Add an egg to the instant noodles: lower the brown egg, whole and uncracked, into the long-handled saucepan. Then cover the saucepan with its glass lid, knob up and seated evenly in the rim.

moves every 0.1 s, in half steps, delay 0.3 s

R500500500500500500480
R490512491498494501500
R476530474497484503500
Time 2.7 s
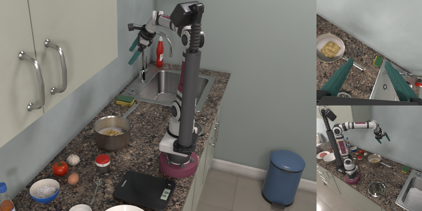C529 R471646621452582532497462592080

R462550456497474503500
R451564445495466504500
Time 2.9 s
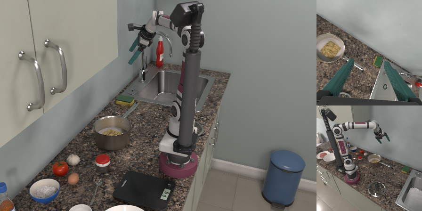C529 R471646621452582532497462592069

R447570438493462504500
R446572436491462505500
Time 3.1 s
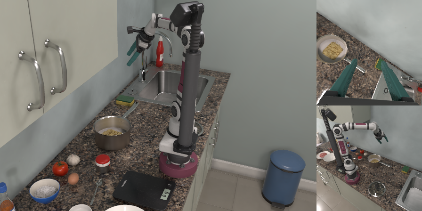C529 R468650618449582528491463592060

R448572433491462505500
R448572433491462505500
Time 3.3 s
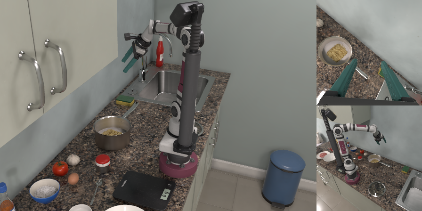C529 R463657612446582520480464591060

R449570433491462503500
R451570432491462503500
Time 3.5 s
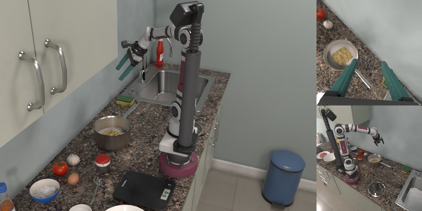C529 R459662607443581513472466590060

R451570432491460503500
R452570434490460501500
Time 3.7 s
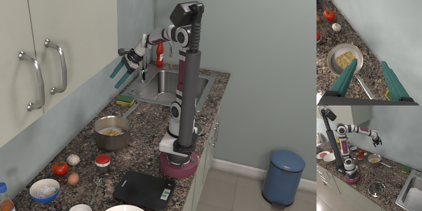C529 R452672598441580500458468585060

R454570433488462502500
R458568432488462502500
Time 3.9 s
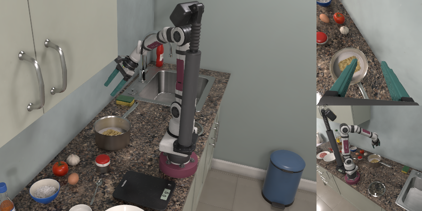C529 R447679591441580490447471580060

R459568430489462499500
R459566430489462499500
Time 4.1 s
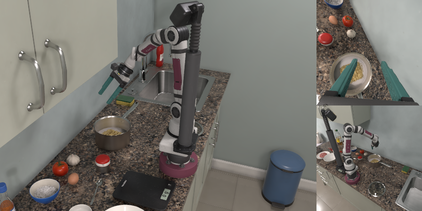C529 R444684586442580482439472574060

R460564427487464500500
R464560426489462498500
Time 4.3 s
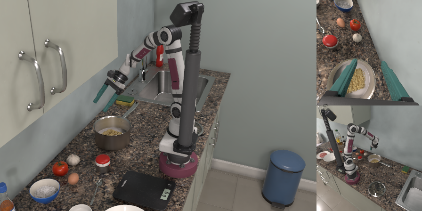C529 R439691579445578471430475567060

R467556423490462495500
R468552420489462493500
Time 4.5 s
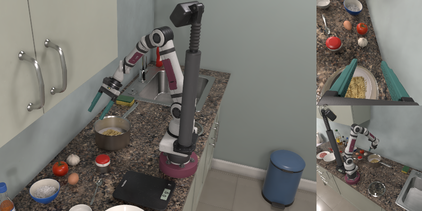C529 R435698572450578461421478558060

R471544415491464492500
R474536412492464490500
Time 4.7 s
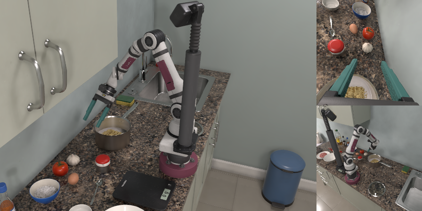C529 R431706563459576450412482545060

R476530407496464489500
R479528402497466486500
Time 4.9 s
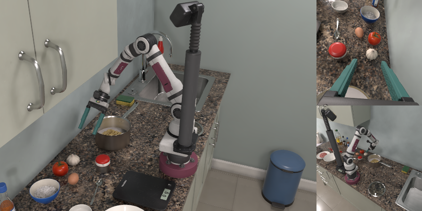C529 R428710556466576444408485536060

R481530401500470487500
R485536406501474489500
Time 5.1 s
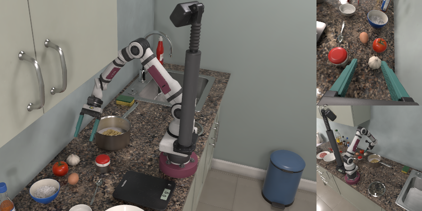C529 R425715545479575438403490521060

R490540421500482494500
R495538442499490496500
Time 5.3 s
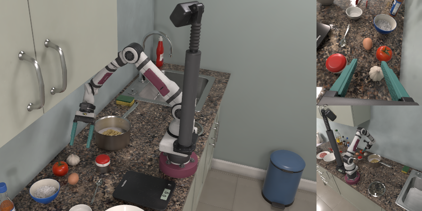C529 R423718535491576436401496509060

R497526465
R499512485500498500500
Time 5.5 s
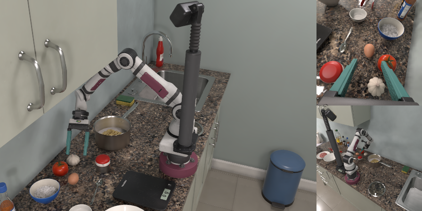C529 R422722526499577436400499500060

hold
hold
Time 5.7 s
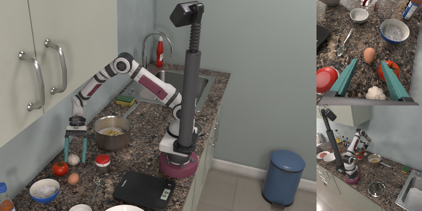C529 R421726520502576436400500498060

R499520484500500500497
R498542465
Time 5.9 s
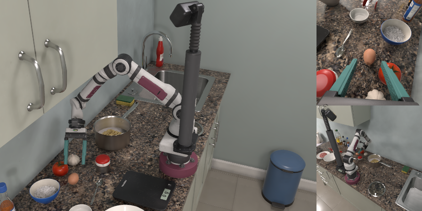C529 R421726519502577436400500497060

R500554456
R500550458501502502497
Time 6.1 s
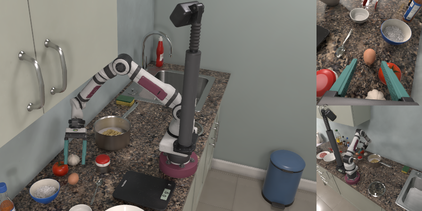C529 R421727519502577436400500497060

R501540466
R500528477
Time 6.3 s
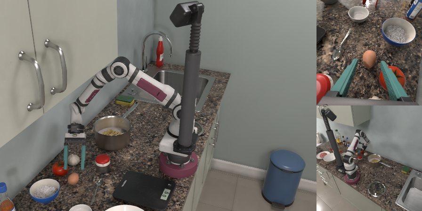C529 R421732515503577436400501497057

R500514487
hold
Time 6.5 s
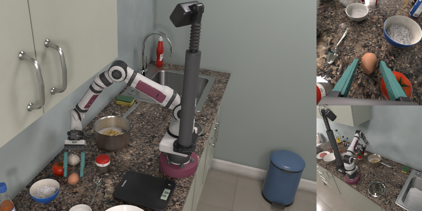C529 R421737511502577436400500497054

hold
R500500500500500500497
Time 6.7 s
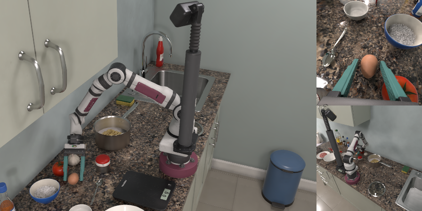C529 R421739508502577436400500497054

hold
hold
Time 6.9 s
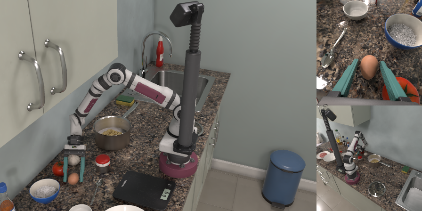C529 R421740508502577436400500497054

R499500503500500500497
hold
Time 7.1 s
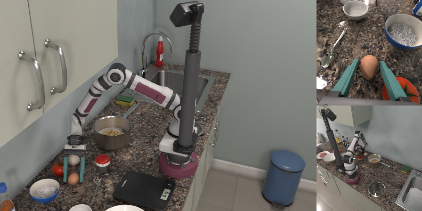C529 R421740508502577436400500497054

R500500500500500500497
hold
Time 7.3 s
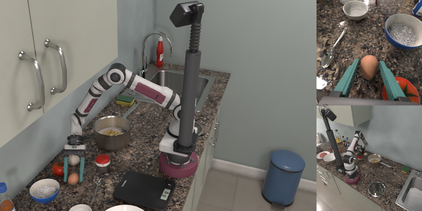C529 R421740508502577436400500497048

R500500500500500500497
R500500500
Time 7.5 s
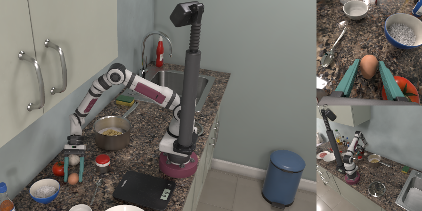C529 R421740508502577436400500497045

R500500500500500500497
hold
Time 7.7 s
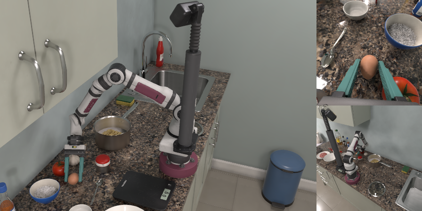C529 R421740508502577436400500497042

hold
hold
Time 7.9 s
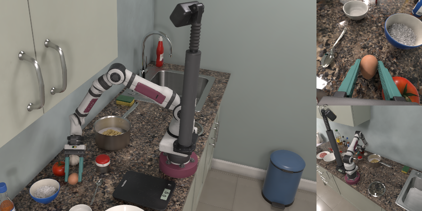C529 R421740508502577436400500497042

hold
R500480519498502501500
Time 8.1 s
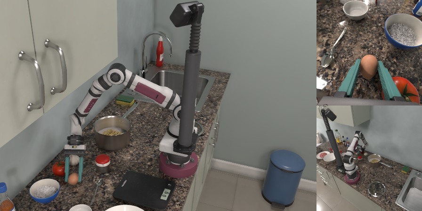C529 R421740508502577436400500497041

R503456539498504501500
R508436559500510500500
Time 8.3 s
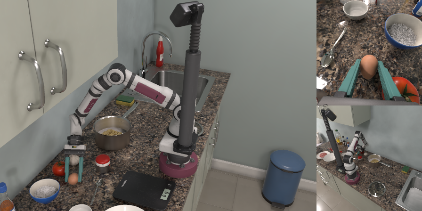C529 R421740508502577436400500497041

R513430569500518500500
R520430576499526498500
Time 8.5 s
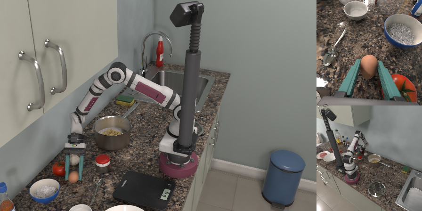C529 R421739510501576436400500498041

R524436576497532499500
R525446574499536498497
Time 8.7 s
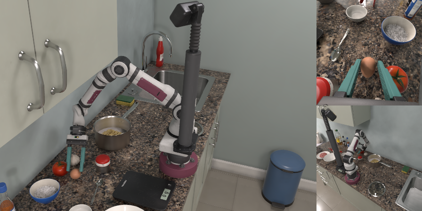C529 R422730517498576436400499503042

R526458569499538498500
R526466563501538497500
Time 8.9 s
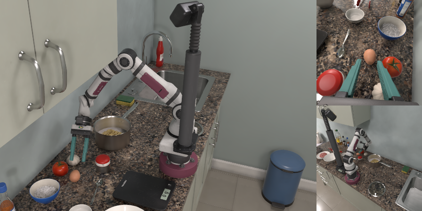C529 R424723525491576436401500513039

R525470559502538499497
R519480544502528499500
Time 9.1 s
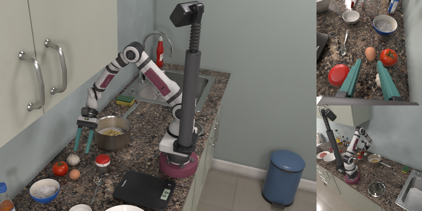C529 R427718532483576437403500526038

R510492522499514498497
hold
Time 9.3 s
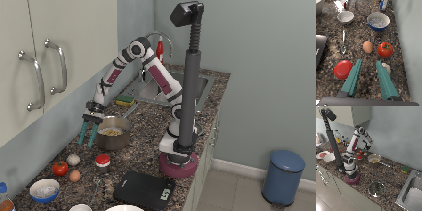C529 R429715539474576440408500539033

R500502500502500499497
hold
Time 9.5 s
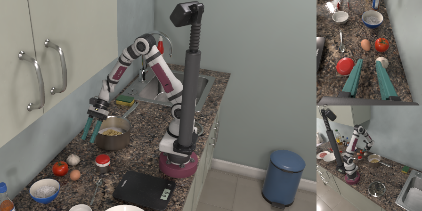C529 R431713543469576443412499547030

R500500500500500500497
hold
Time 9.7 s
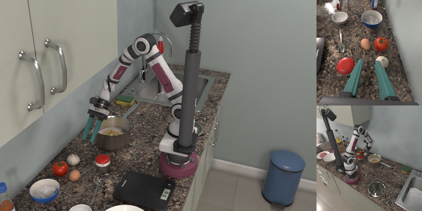C529 R431713543469576443412500548027

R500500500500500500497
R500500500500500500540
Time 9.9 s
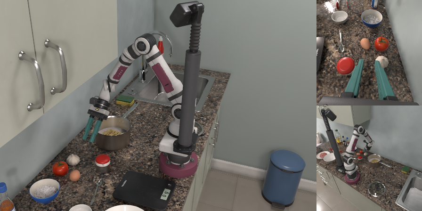C529 R431713543469576443412500548024

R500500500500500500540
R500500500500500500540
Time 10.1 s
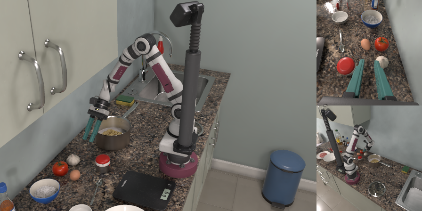C529 R431713543469576443412500548021

R500500500500500500540
R500500500500500500540
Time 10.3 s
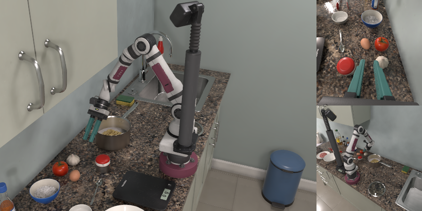C529 R431713543469576443412500548021

R500500500500500500526
hold
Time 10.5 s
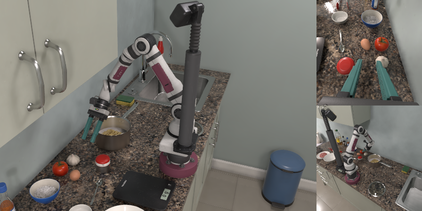C529 R431713543469576443412500548042

hold
hold
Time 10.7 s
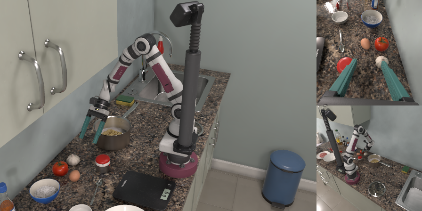C529 R431713543469576443412500548061

hold
R494504489502492499497
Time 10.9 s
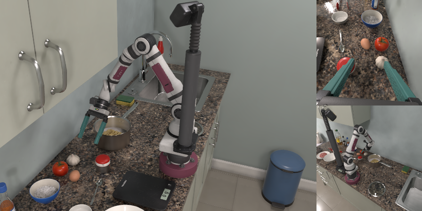C529 R431713543469576443412500548075

R490508478502482499500
R486514467502472499500
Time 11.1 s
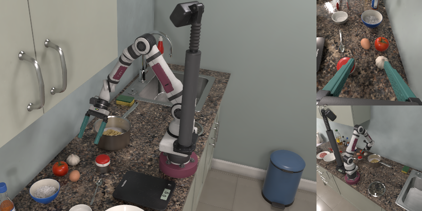C529 R431713543469576443412500548075

R484516461504468499497
R481520456504466499500
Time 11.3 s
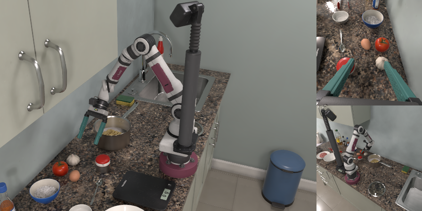C529 R430714542471577442410500544074

R481520456504466499497
R481522456504464499500
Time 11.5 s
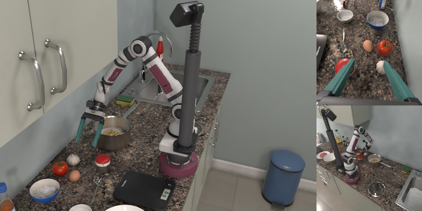C529 R429715538478577440406500534069

R481524456506464500497
R481528456504468501500
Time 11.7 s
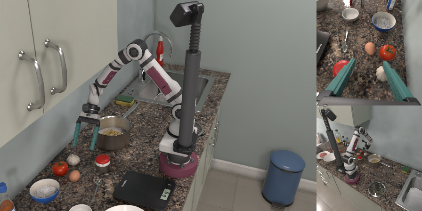C529 R427717533486578439403500523066

R483528457504470501497
R486524465504476501500
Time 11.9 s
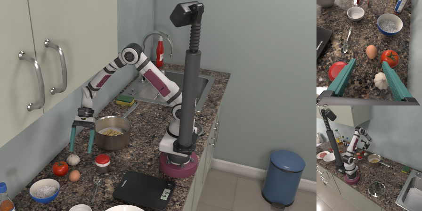C529 R426719530492579439401501513066

R490518472503482503497
R495512485
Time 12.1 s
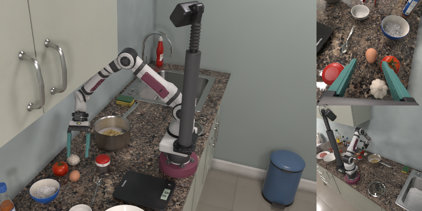C529 R423723524502581441400501498060

R496504495
R500500500500500500500
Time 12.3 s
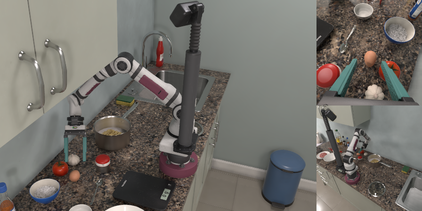C529 R422725521507582443401501490057

R500500500
hold
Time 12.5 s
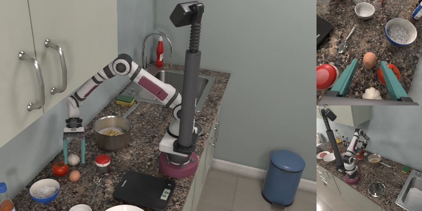C529 R422726520507582443401500487057

R499502498500500500497
R501516491
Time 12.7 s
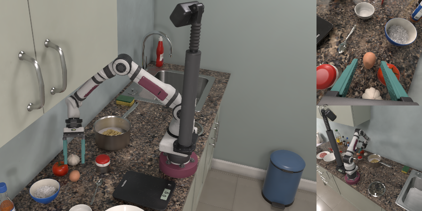C529 R422726520507582443401500487057

R503534484
R502544480
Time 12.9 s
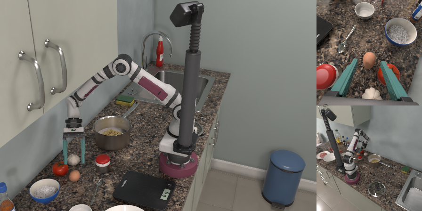C529 R421726520507582443401500487057

R502544480500500500497
R502538482
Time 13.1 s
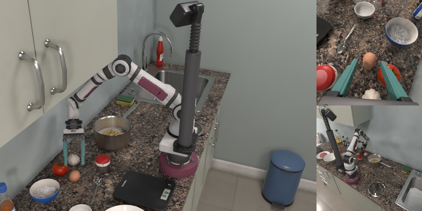C529 R422728518507582443401500487054

R503534484
R502526489
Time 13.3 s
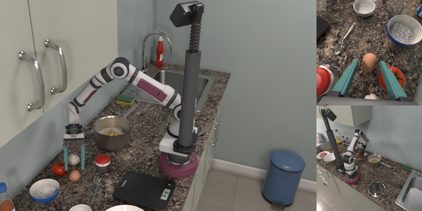C529 R422733516508582443401500487051

R502518493
R499508496
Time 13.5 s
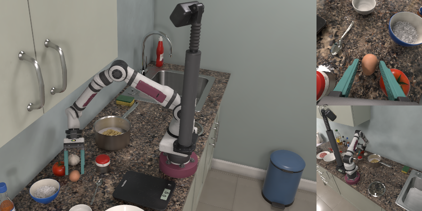C529 R422737514508582443401500487051

hold
R500502500
